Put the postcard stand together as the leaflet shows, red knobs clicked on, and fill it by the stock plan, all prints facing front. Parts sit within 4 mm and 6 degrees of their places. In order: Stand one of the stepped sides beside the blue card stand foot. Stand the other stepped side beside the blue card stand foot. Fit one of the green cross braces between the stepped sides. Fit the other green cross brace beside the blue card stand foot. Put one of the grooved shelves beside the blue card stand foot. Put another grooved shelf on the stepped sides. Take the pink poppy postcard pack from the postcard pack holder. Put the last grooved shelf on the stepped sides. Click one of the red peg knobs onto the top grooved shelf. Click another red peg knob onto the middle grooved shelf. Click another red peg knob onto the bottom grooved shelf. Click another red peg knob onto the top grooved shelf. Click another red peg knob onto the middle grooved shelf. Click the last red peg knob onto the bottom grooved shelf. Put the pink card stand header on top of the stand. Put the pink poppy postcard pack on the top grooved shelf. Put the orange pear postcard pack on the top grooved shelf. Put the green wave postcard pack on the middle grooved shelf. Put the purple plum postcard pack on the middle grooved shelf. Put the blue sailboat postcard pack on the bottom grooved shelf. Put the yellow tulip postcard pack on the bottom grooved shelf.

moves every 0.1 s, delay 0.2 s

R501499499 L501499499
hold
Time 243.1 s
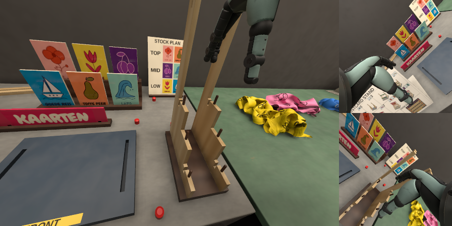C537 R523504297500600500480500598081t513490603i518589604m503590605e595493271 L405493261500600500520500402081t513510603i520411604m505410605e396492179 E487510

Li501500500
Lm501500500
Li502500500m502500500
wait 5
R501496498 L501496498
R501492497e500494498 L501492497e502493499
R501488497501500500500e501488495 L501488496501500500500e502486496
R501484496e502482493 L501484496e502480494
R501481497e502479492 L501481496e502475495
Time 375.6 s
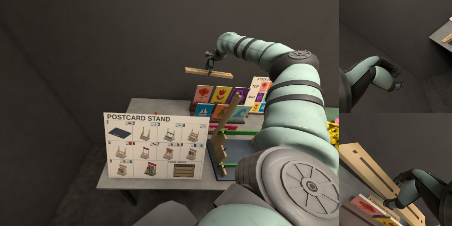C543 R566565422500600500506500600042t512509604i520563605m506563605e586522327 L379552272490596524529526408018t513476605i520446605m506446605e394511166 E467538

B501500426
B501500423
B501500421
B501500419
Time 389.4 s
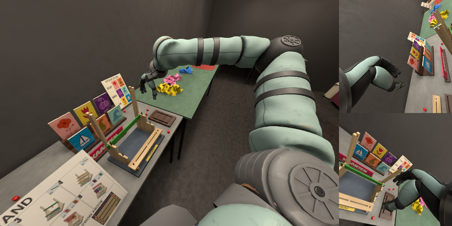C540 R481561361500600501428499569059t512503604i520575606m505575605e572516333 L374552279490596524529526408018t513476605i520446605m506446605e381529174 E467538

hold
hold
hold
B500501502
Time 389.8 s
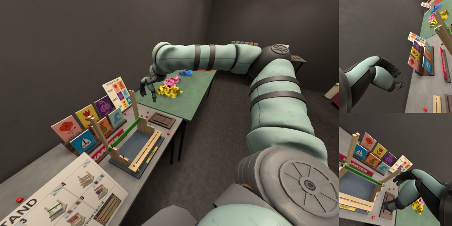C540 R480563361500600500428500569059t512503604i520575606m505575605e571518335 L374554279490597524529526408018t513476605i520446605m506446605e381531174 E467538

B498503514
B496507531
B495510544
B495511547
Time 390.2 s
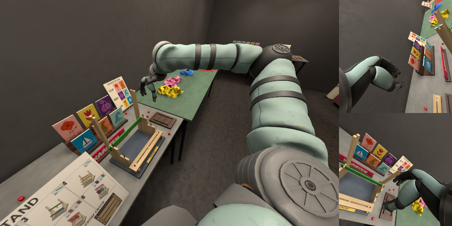C540 R480563361500600500428500569059t512503604i520575606m505575605e569518334 L374553279490597524529526408018t513476605i520446605m506446605e381530171 E467538

B496509539
B498505522
B500502509
R507500505500500501500 B500503510
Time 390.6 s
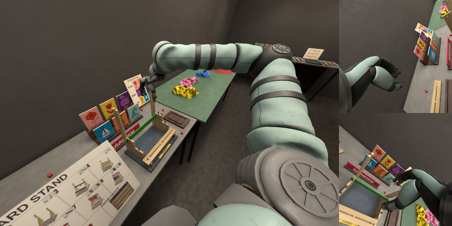C539 R481562361500600501428500569059t512503604i520575606m505575605e572518336 L374554279490596525529526408018t513476605i520446605m506446605e382531175 E467538

R505500503 B500505520
B501507530
B501510539
B501513548
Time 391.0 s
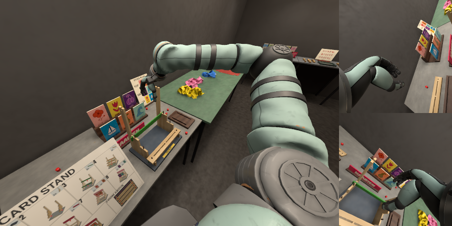C540 R480563361499600500428499569059t512503604i520575606m505575605e568518334 L374553279490597524529526408018t513476605i520446605m506446605e380531171 E467538

B501514557
B501516563
B501517568
L502498499 B500518573
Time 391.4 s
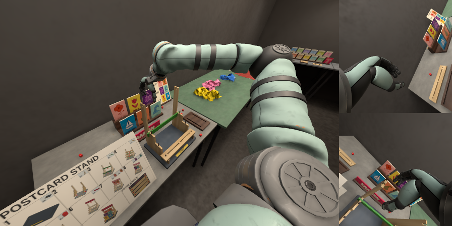C540 R481563361500600501428499569059t512503604i520575606m505575605e569518336 L374554279490596524529526408018t513476605i520446605m506446605e382531171 E467538

B500519576
B501520577
B501520578
B501520577
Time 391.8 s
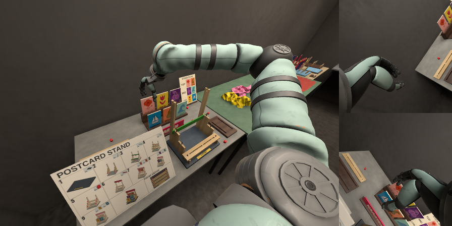C540 R481563361500600501428499569059t512503604i520575606m505575605e567518336 L374553279490596524529526408018t513476605i520446605m506446605e381531170 E467538

B501519575
B501517570
B500516566
B500515559
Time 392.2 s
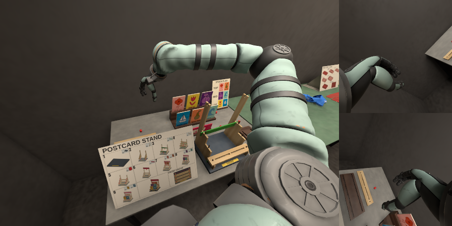C540 R481563361500600501428500569059t512503604i520575606m505575605e569518336 L374554279490596524529526408018t513476605i520446605m506446605e382531171 E467538

B501513552
B501511544
B501509535
B501507525
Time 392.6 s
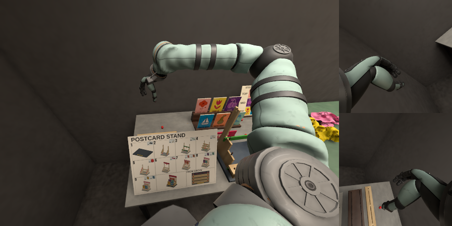C540 R481563361500600501428499569059t512503604i520575606m505575605e570518336 L374554279490596525529526408018t513476605i520446605m506446605e381531173 E467538

B500504515
hold
hold
hold
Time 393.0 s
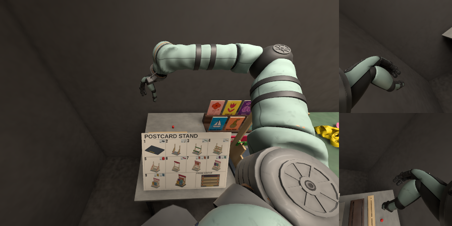C540 R481563361500600501428500569059t512503604i520575606m505575605e573518335 L374554279490596524529526408018t513476605i520446605m506446605e382531175 E467538

hold
hold
hold
hold
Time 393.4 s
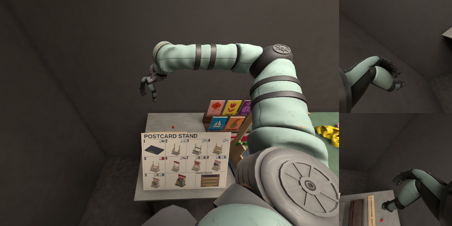C540 R481563361500600501428499569059t512503604i520575606m505575605e571518334 L374554279490596524529526408018t513476605i520446605m506446605e380531174 E467538

hold
hold
hold
R503490502500505500500
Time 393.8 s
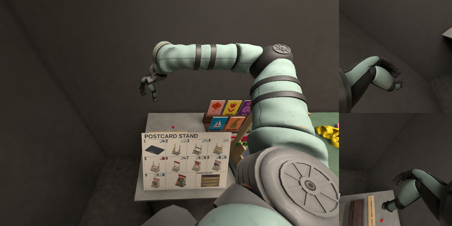C540 R481563361500600501428499569059t512503604i520575606m505575605e572518335 L374554279490596524529526408018t513476605i520446605m506446605e381531174 E467538

R505485505500511500500
R510503510500514500500
R515524515500515500500
R517538517500514500500
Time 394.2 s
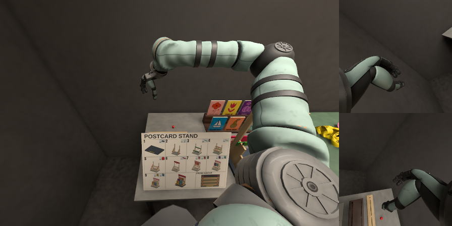C540 R482560363500600501436499577059t512503604i520575606m505575605e572517334 L374554279490596524529526408018t513476605i520446605m506446605e381531174 E467538

R516545517500512500500
R515548517500510500500
R515548516500510500500
R514548514500509500500
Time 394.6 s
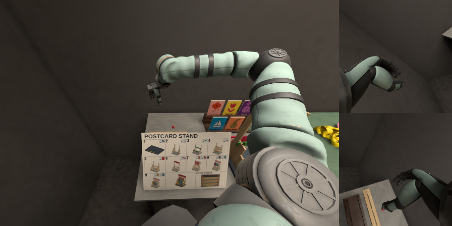C540 R489578371500600500452500588059t512503604i520575606m505575605e573524336 L374554279490596524529526408018t513476605i520446605m506446605e381531174 E467538

R513548513501508500500
R513548513501509500500e495519506
R513548514500509500500
R513548514500509500500
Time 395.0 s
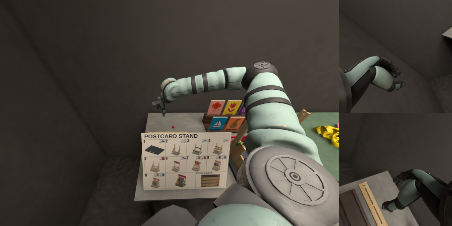C540 R495600378500600500465500594059t512503604i520575606m505575605e572533339 L374553279490596524529526408018t513476605i520446605m506446605e381531174 E467538

R512548512501509500500
R511549511501509500500
R510549510500509500500
R509549508500510501500
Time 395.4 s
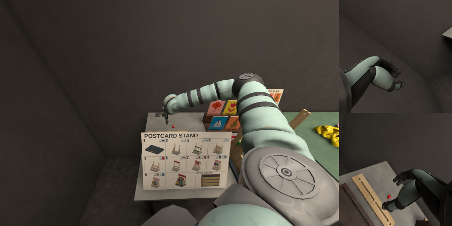C540 R500622383500600500479500598059t512503604i520575606m505575605e568545341 L374553279490596524529526408018t513476605i520446605m506446605e381530174 E467538

R507546507501510501500e484530501
R504536504501508500500e484523500
R502525501501506500500
R501512500
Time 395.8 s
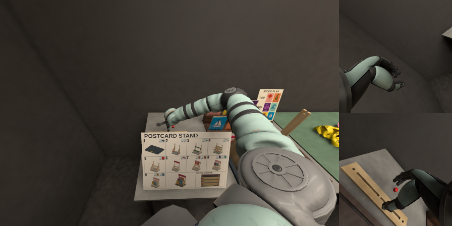C540 R503644387500600500493500600059t512503604i520575606m505575605e561558342 L374553279490596524529526408018t513476605i520446605m506446605e381531174 E467538

R500502500500501500500
hold
R501498499
hold
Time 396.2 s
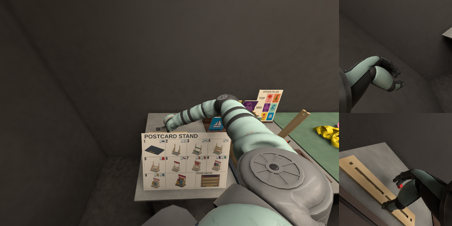C540 R503650388500600500497500600059t512503604i520575606m505575605e560561342 L374554279490596524529526408018t513476605i520446605m506446605e381531174 E467538

hold
R501506500
R501514500
R501516500
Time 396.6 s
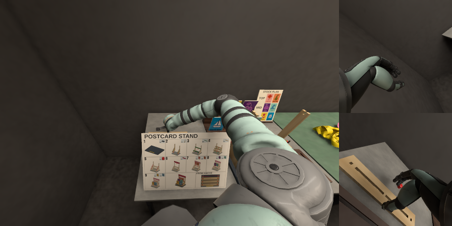C540 R503650388500600500497500600059t512503604i520575606m505575605e559562342 L374554279490596524529526408018t513476605i520446605m506446605e381531174 E467538

R500515500501500501500
R501514499
R501512499
R501507499
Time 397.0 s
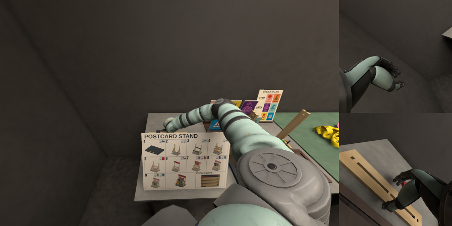C540 R503658388499600500497500600059t512503604i520575606m505575605e558567341 L374554279490596524529526408018t513476605i520446605m506446605e381531174 E467538

hold
hold
Rt500506500i500497500m500495500
hold
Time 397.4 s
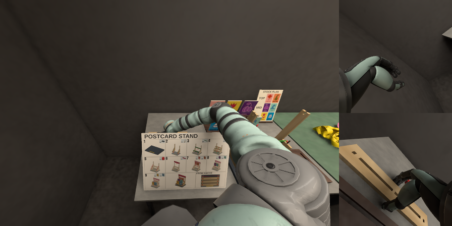C540 R503660388499600501497499600059t512503604i520575606m505575605e557569341 L374554279490596524529526408018t513476605i520446605m506446605e381531174 E467538

Ri500497500
Rt500505500i500496500m500495500
Rt500505500i500496500m500495500
Ri500496500m500495500
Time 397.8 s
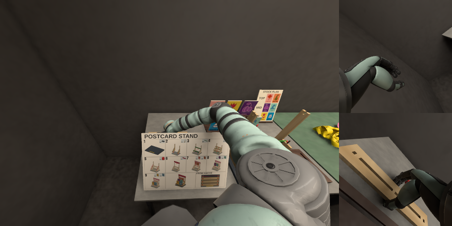C540 R503660388499600501497499600050t512509604i520571606m505570605e557569341 L374554279490596524529526408018t513476605i520446605m506446605e381531174 E467538

Rt500499500i500496500m500495500
Ri500495500m501500500
Rt500499500i500494500
Rm500501500
Rt501504500i499499500m500498500
Rt501509499i499497499m500496499
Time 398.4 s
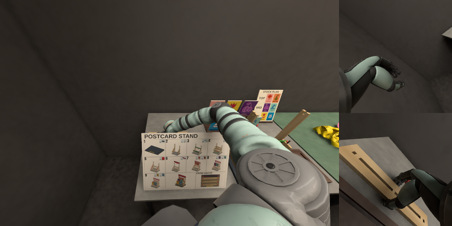C540 R503660388499600501497499600045t512509604i521565606m506567605e557569341 L374554279490596524529526408018t513476605i520446605m506446605e381531174 E467538

Rt501512499i499496499m500494499
Rt501510499
R501496500t501510499i500494499
R501491500
R500485499t500510499
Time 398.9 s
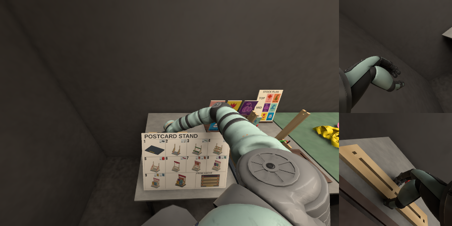C540 R504660388499600500497500600042t513511604i520565605m506565605e557568341 L374554279490596524529526408018t513476605i520446605m506446605e381531174 E467538

R500481499e502486503
R501480499
R501481499
R500486500
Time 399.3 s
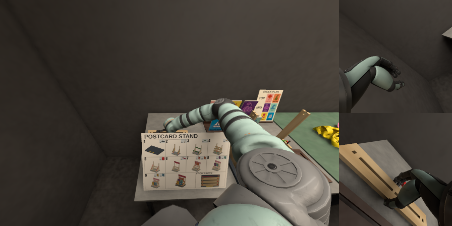C540 R503653388499600501497499600042t512511604i521565605m506565605e559563342 L374554279490596524529526408018t513476605i520446605m506446605e381531174 E467538

R500492500
R501497499
hold
hold
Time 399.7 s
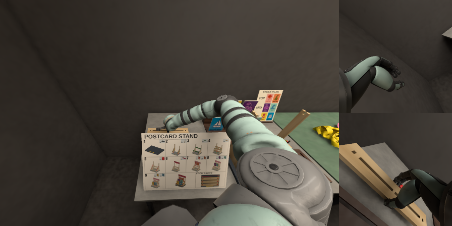C540 R503650388499600500497500600042t512511604i521565605m506565605e560561342 L374554279490596524529526408018t513476605i520446605m506446605e381531174 E467538

hold
R502484500500499499500
R503469501501497499500
R506458501502495499500
R508452501502494498500
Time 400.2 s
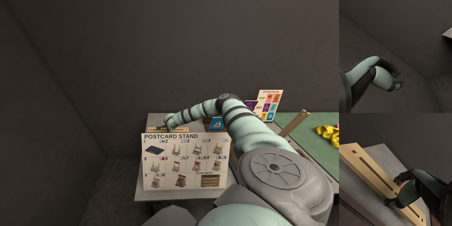C540 R504644388500600501495499600042t512511604i521565605m506565605e563557342 L374554279490596524529526408018t513476605i520446605m506446605e381531174 E467538

R508449501502494499500e519468496
R506448499502493500500e519468494
R503448497501493500500e516469493
R500447495501494500500
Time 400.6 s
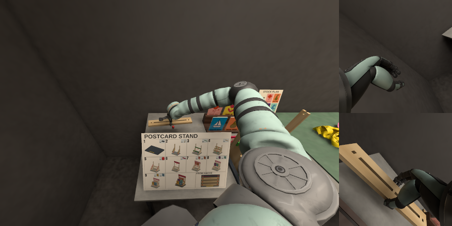C540 R507622389501600505485495599042t512511604i521565605m506565605e572543340 L374553279490596524529526408018t513476605i520446605m506446605e381531174 E467538

R497447493501494500500
R495449492501494500500
R492449492501495500500
R490449492500496501500
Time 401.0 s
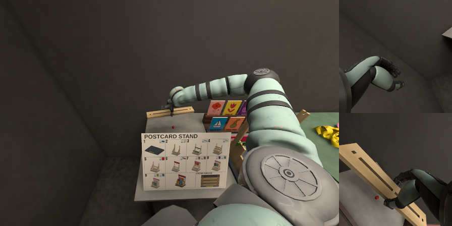C540 R506600387501600507476493597042t512511604i521565605m506565605e578532336 L374554279490596524529526408018t513476605i520446605m506446605e381531174 E467538

R488449493500496501500
R487450493500495501500
R486452493500496502500
R486456493500497502500
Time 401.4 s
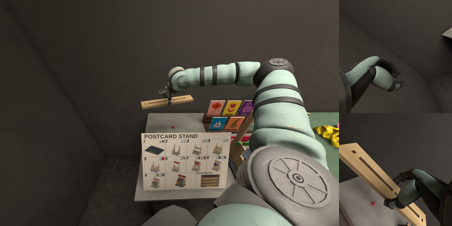C540 R500578384499600507469493595042t512511604i521565605m506565605e578525334 L374554279490596524529526408018t513476605i520446605m506446605e381531174 E467538

R487465494500498502500
R490475496499498503500e493490499
R495485498
hold
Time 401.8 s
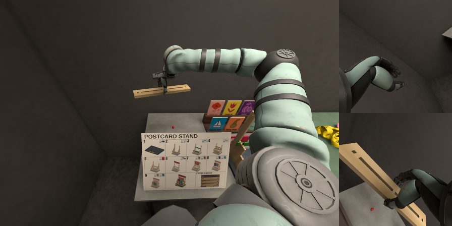C540 R494563381495600506466492594042t512511604i521565605m506565605e576519333 L374554279490596524529526408018t513476605i520446605m506446605e381531174 E467538

Rt502510499m499495499
hold
hold
hold
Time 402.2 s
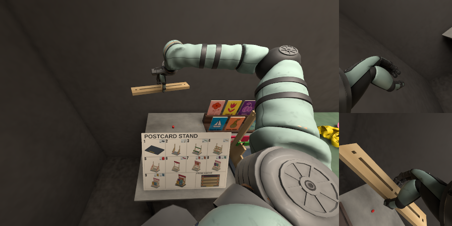C540 R494562381494600506466492594042t513511604i521565605m505565605e576519333 L374554279490596524529526408018t513476605i520446605m506446605e381531174 E467538

B500499498
B500497491
B499495480
B499492470
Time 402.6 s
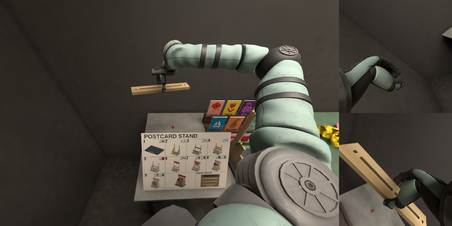C540 R494562381495600506466492594042t513511604i521565605m505565605e576519333 L374554279490596524529526408018t513476605i520446605m506446605e381531175 E467538

B499488461
Rt500511499m500496499 B498486452
B498484444
B498482438
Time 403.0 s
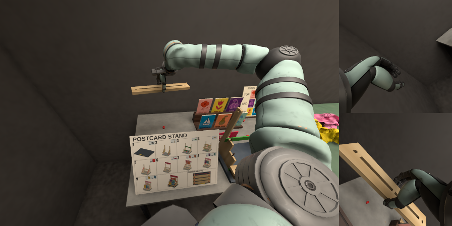C540 R494562381495600506466492594042t513511604i521565605m505565605e577519333 L374554279490596524529526408018t513476605i520446605m506446605e381531175 E467538

B497480432
B496479427
R502498499 B497479424
B497478423
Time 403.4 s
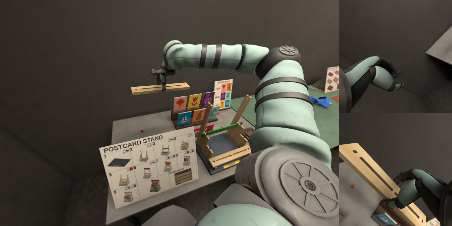C540 R494562381495600506466492594042t513511604i521565605m505565605e577519333 L374554279490597524529526408018t513476605i520446605m506446605e381531174 E467538

B496478422
B496478424
B497479426
B497480430
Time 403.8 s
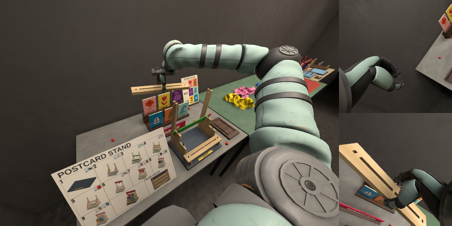C540 R494562381494600506466492594042t513511604i521565605m505565605e576519332 L374554279490597524529526408018t513476605i520446605m506446605e381531174 E467538

B497481435
Rt499510499 B498483441
B498485448
B499488457
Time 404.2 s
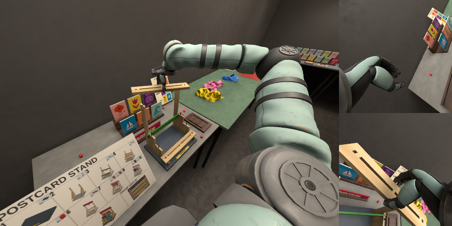C540 R494562381494600506466492594042t512511604i520565605m505565605e576519333 L374553279490597524529526408018t513476605i520446605m506446605e380531174 E467538

B499490466
B499493476
B499496485
B500500492
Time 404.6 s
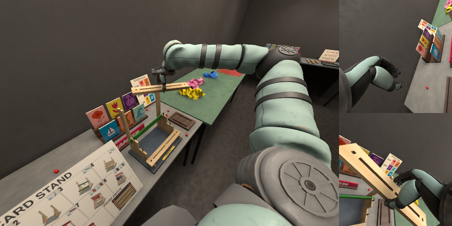C540 R494562381494600506466492594042t511511604i520565605m505565605e575519332 L374554279490597524529526408018t513476605i520446605m506446605e380531174 E467538

B498507486
B495515470
Rt502510499i499495500 B493521457
B493523454
